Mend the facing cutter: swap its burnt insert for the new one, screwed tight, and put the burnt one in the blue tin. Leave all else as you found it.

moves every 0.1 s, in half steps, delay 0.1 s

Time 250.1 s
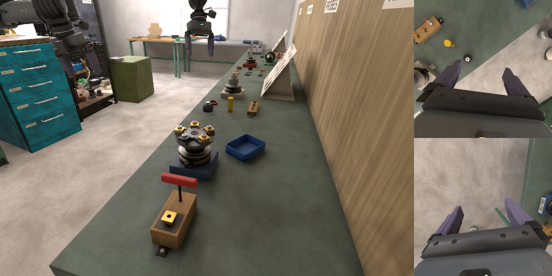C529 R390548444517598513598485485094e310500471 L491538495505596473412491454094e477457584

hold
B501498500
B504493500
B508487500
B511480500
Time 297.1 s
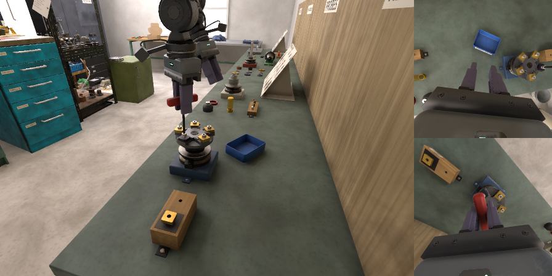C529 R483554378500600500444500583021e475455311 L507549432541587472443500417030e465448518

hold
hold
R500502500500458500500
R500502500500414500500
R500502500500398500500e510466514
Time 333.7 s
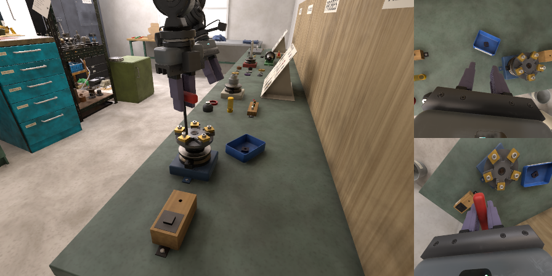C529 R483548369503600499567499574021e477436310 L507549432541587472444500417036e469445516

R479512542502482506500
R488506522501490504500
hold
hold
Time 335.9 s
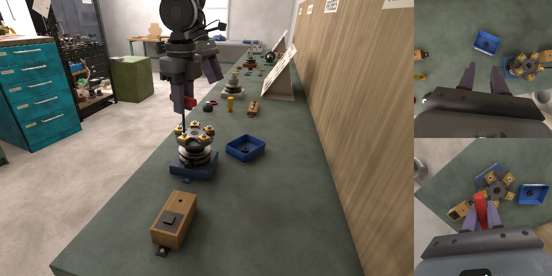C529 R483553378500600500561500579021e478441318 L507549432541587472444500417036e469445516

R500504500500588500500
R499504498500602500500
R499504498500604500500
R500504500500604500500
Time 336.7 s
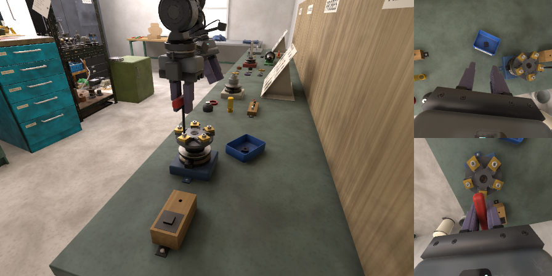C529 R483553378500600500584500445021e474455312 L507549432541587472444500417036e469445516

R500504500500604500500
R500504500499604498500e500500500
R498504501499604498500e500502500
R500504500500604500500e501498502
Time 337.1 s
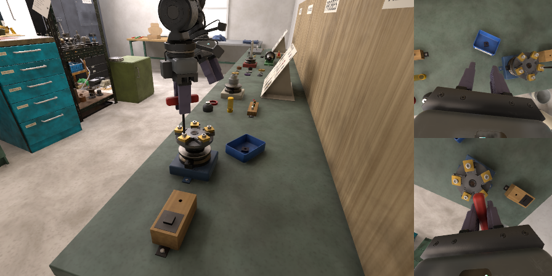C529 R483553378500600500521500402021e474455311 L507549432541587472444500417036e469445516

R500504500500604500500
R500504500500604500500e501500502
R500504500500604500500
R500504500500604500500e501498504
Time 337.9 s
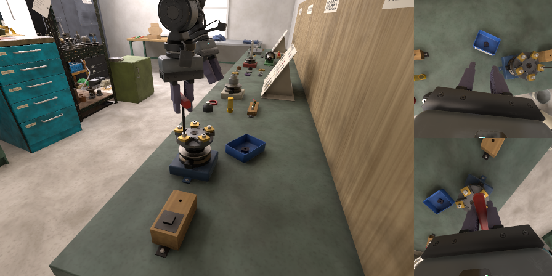C529 R483554378500600500402500479021e474456311 L507549432541587472444500417036e469445516

R500502500500604500500e501500502
R502502499500604500500e501498504
R502502499500604500500e501498502
R502502499500602500500e502498506
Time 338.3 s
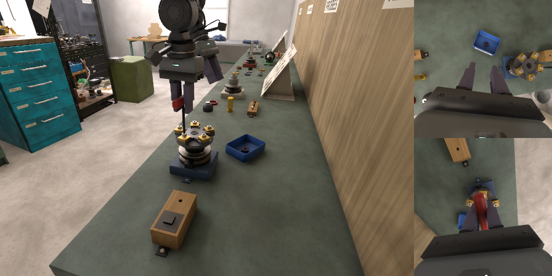C529 R483554378499600500416500555021e474455312 L507549432541587472444500417036e469445516

R500502500499602498500
R500502500499602498500e492524494
R502500499500596500500
R502494499500560500500e496508495
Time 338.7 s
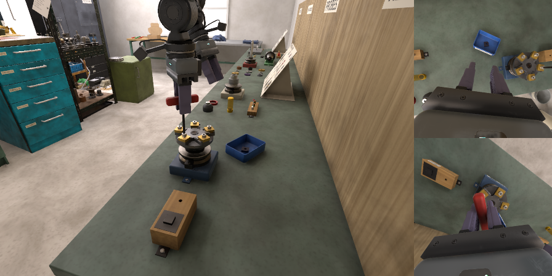C529 R483554378500600500477500597021e473459311 L507549432541587472444500417036e469445516

R500486500500512500500e508474498
R500486500500456500500e514456506
R500494500500414500500e512462511
R500500500501398502500
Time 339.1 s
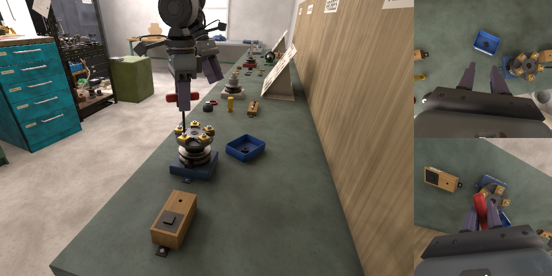C529 R483552378500600500453500589021e475452312 L507549432541587472444500417036e469445516

R501500502501394502500
R500500500500394500500
R498498501500394500500
R498498501502394499500
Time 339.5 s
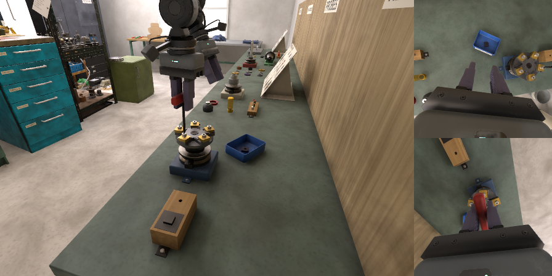C529 R483552378500600499404500527021e477446315 L507549432541587472444500417036e469444516

R500500500502394499500
R499500498500394500500e507464523
R500500500500394500500
R500500500500394500500e503480510
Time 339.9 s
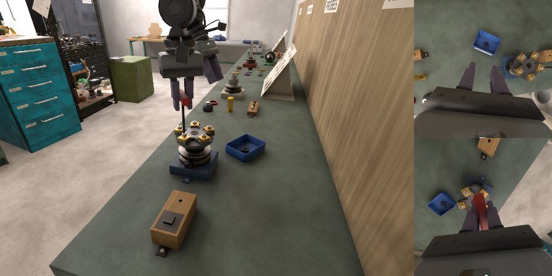C529 R483552378500600500414500449021e478439318 L507549432541587472444500417036e469444516

R498500499500394500500e501492504
R498498501500392500500e500496500
R502498499500392500500e499500498
R502500499500394500500e500498500
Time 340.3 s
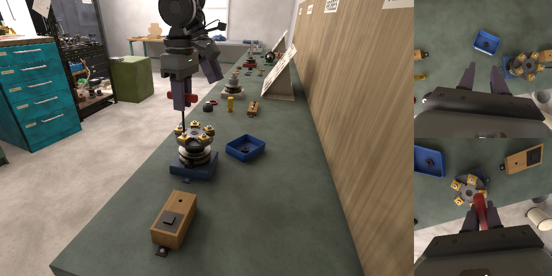C529 R483552378500600500479500402021e478438319 L507549432542587472444500417036e469445516

R500500500500394500500e499500498
R500500500500394500500e499498498
R502500499500394500500e500496500
R499500498500394500500e500498500
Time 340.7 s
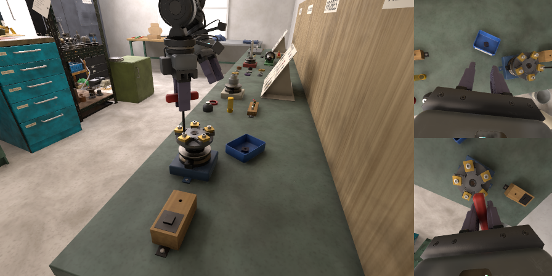C529 R483552378500600500556500417021e478438319 L507549432541587472444500417036e469445516

R499500498500394500500e500494500
R502500499500394500500e500500500
R502500499501394502500e499510496
R500500500501392502500e500502500
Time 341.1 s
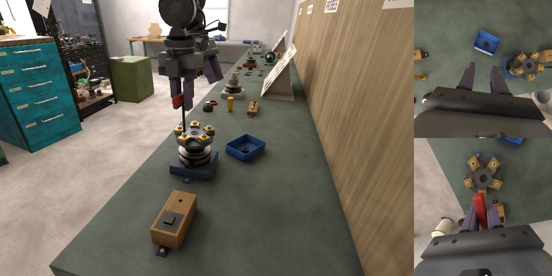C529 R483552377500600499599500484021e478438319 L507549432541587472444500417036e469444516

R502500499502394499500e500502500
R500500500500392500500e501496502
R500498500500400500500e501492504
R499504502500438500500
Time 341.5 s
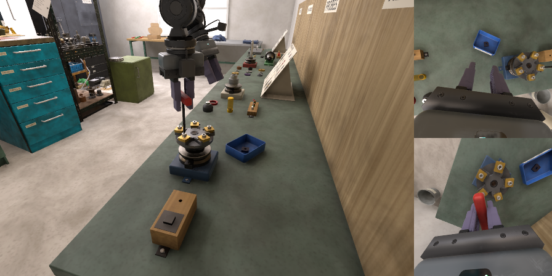C529 R483552377500600500580500559021e478437319 L507549432541587472444500417036e469445517

R500510500500480500500e499514496
R502512499e497526490
R500512500e497520490
Re499508496
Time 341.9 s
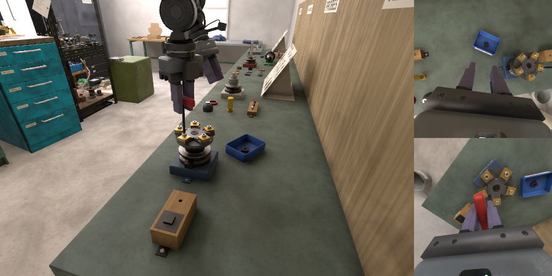C529 R483554378500600500575500566021e478441318 L507549432541587472444500417036e469445516

hold
hold
hold
R500504500500544500500
R499504498500590500500
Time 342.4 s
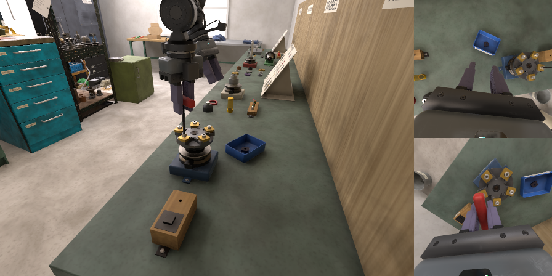C529 R483554378500600500578500563021e478442318 L507549432541587472444500417036e469445517

R499504498500606500500
R499504498500608500500
R500504500499610498500
R500504500499608498500
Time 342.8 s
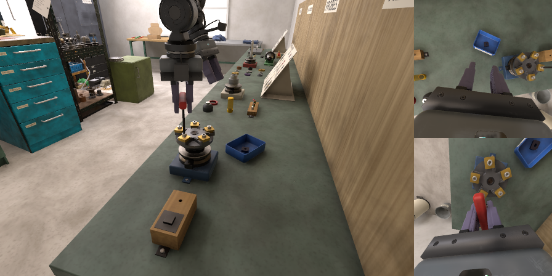C529 R483554378500600500599500489021e476450313 L507549432541587472444500417036e469445517

R500504500500608500500
R500504500500610500500e490532493
R500504500500608500500e495512497
R500504500500608500500e501498502
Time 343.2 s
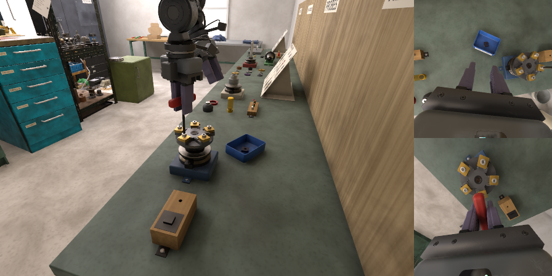C529 R483554378500600500560500420021e474456311 L507549432541587472444500417036e469444516

R500504500499608498500e500500500
R500504500499608498500e501500502
R500504500500610500500e499502498
R500504500500608500500e499506502
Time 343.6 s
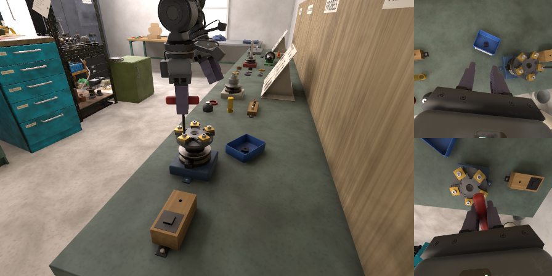C529 R483554378500600500483500401021e474455311 L507549432541587472444500417036e469445516

R500504500499608498500e499504502
R500504500499608498500e502496506
R500504500500608500500e500502500 L500500500
R502504499500608500500e501502502
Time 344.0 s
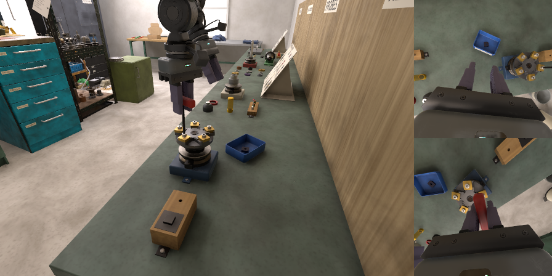C529 R483554378500600500417500444021e474456311 L507549432541587472444500417036e469445516

R500502500500608500500e499506502
R502502499498610501500e499504504
R502502499500608500500e501500504
R502502499499608498500e502494499
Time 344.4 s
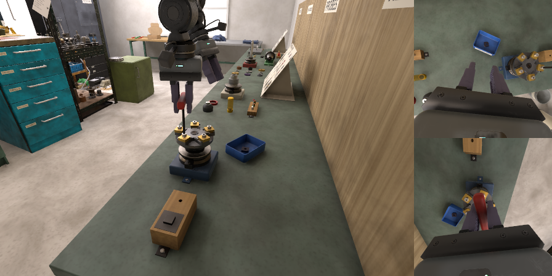C529 R483554378499600500403499523021e474456312 L507549432541587472444500417036e469445516

R500502500499608498500e500502500
R502502499500608500500e500500500
R502502499500606500500
R502500499500598500500
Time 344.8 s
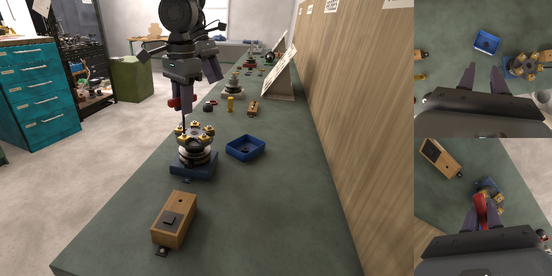C529 R483554378500600500451500587021e474457311 L507549432541587472444500417036e469445517

R500494500499562498500
R500486500500514500500
R502486499500458500500e509472502
R500494500500414500500
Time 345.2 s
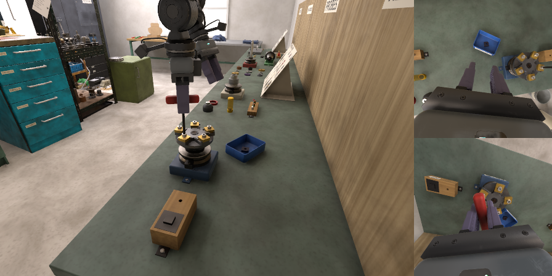C529 R483552378500600500479500598021e474457311 L507549432541587472444500417036e469445517

R499498502501396502500
R499500502501394502500
R500500500500394500500e510464514
R500500500500394500500e507472510
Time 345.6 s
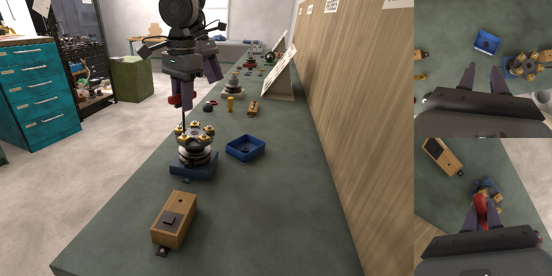C529 R483552378499600500417500555021e476450313 L507549432541587472444500417036e469445516

R500500500500392500500
R498500501500394500500
R498498501500394500500
R500498500500394500500e506460515
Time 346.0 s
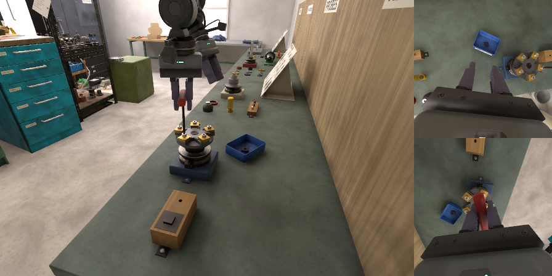C529 R483552378500600499403500477021e477444316 L507549432541587472444500417036e469445516

R500500500502394499500
R499500498501394502500e503476510
R499500498500394500500e502486506
R500500500500394500500e500496500
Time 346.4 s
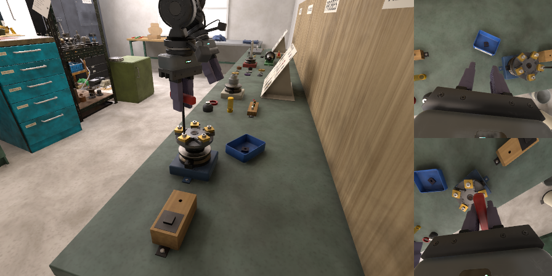C529 R483552378500600500450499414021e478438319 L507549432541587472444500417036e469445517

R500498500500392500500e500496500
R502498499500394500500e500496500
R500500500500394500500e499504498
R500500500500394500500e500498500
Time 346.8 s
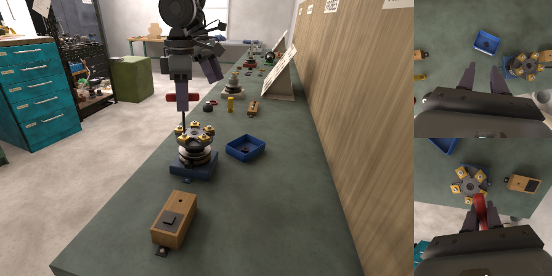C529 R483552378500600499528500404021e478438319 L507549432541587472444500417036e469445516

R502500499500394500500e500498500
R500500500500392500500e500496500
R499500498501392502500e500496500
R502500499501394502500e499504496
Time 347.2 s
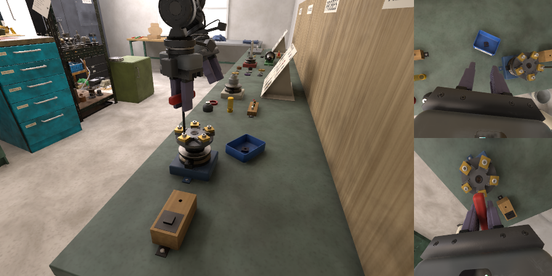C529 R483552378500600500589500455021e478437319 L507549432541587472444500417036e469445516

R502500499500394500500e499506498
R500500500500394500500e500504500
R500500500500394500500e501496502
R502500499500400500500e500492500
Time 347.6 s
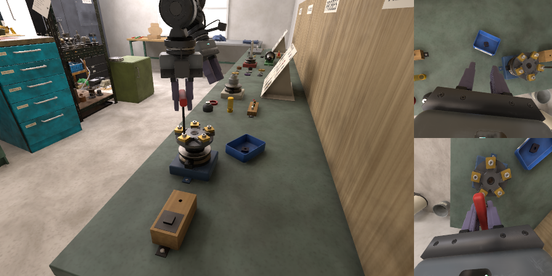C529 R483552377500600499594500534021e478438319 L507549432541587472444500417036e469445516

R500504500500438500500e499508498
R500510500500478500500
R500512500
R500510500
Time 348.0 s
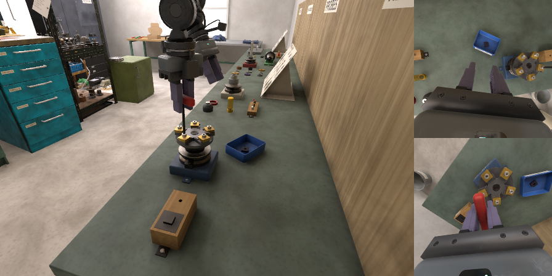C529 R483553378500600500575500567021e478440319 L507549432541587472444500417036e469445517

R500506500
hold
hold
R499504498500546500500
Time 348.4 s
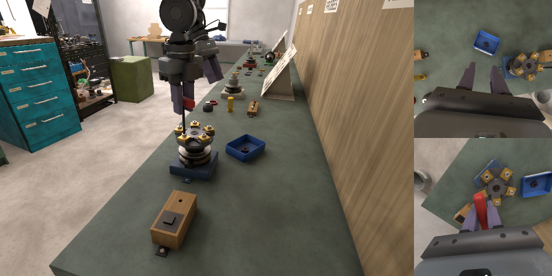C529 R483554378500600500575500567021e478440319 L507549432541587472444500417036e469445517

R499504498500592500500
R499504498500606500500
R500504500500608500500
R500504500500608500500
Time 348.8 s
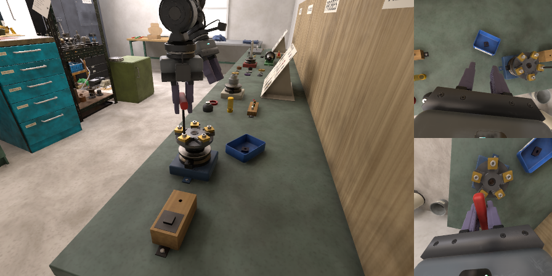C529 R483554378500600499600500499021e477447315 L507549432541587472444500417036e469445517

R500504500500608500500
R500504500500608500500
R500504500499610498500
R500504500499608498500e494518493
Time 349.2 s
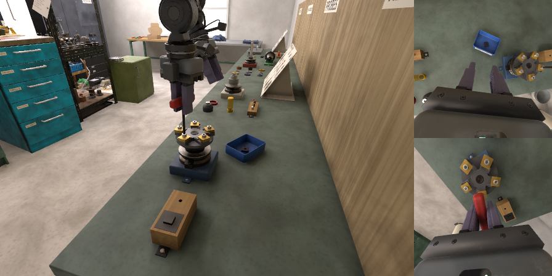C529 R483554378500600499568500427021e475455312 L507549432541587472444500417036e469445517

R500504500500608500500e497506497
R500504500500610500500e500500500
R500504500499610498500e499502498
R500504500499608498500e500502500
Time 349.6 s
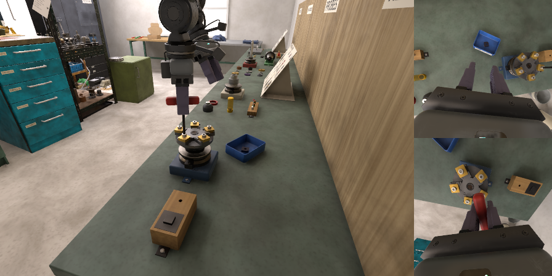C529 R483554378500600500493500400021e474456311 L507549432541587472444500417036e469445516

R500504500499608498500e498506501
R500504500500608500500e499504504
R500504500500608500500e501496504
R500504500500608500500e501500502
